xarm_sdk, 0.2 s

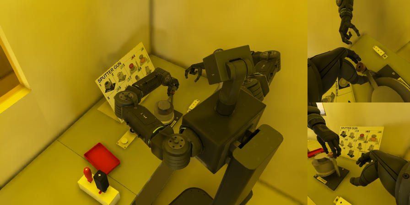R 470 -330 181, -17 67 -72, 93 35 10, 42, tips 13 12 104, 20 67 105, 5 67 105, -8 34 56, -18 33 50. L 469 -174 181, -1 2 -100, -21 98 2, 49, tips 13 -8 105, 20 -70 105, 6 -70 105, -9 -34 52, -18 -33 47. Base. Camera -237 588 1249, 50 -44 -75, -66 -75 0
right.set_servo_cartesian([469.6, -329.5, 181.5, 171.8, -43.3, 116.4])
right.set_gripper_position(443)
right.move_thumb(12.7, 12.2, 104.3)
right.move_index(19.7, 66.7, 105.3)
right.move_middle(5.4, 66.9, 105.2)
right.move_ring(-8.2, 33.7, 55.7)
right.move_little(-17.9, 33.0, 50.3)
left.set_servo_cartesian([468.7, -174.4, 181.3, 179.0, -0.4, -168.0])
left.set_gripper_position(518)
left.move_thumb(12.9, -8.4, 104.5)
left.move_index(19.7, -70.1, 105.2)
left.move_middle(5.7, -70.1, 104.9)
left.move_ring(-8.8, -34.2, 51.8)
left.move_little(-18.1, -33.3, 46.7)
base.move(0.0, 0.0, 0.0)

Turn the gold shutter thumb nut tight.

right.set_servo_cartesian([469.6, -330.4, 181.4, 171.8, -43.2, 116.3])
right.set_gripper_position(445)
right.move_thumb(12.9, 12.5, 104.3)
right.move_index(19.7, 66.9, 105.3)
right.move_middle(5.3, 66.2, 105.5)
right.move_ring(-8.2, 33.7, 56.3)
right.move_little(-17.6, 33.0, 50.7)
left.set_servo_cartesian([467.6, -176.3, 183.0, 180.0, -0.9, -148.1])
left.set_gripper_position(530)
left.move_thumb(13.0, -8.3, 104.1)
left.move_index(19.8, -70.9, 105.2)
left.move_middle(5.7, -70.8, 104.9)
left.move_ring(-8.8, -34.2, 53.4)
left.move_little(-17.5, -32.7, 48.2)
base.move(0.0, -0.1, 0.0)
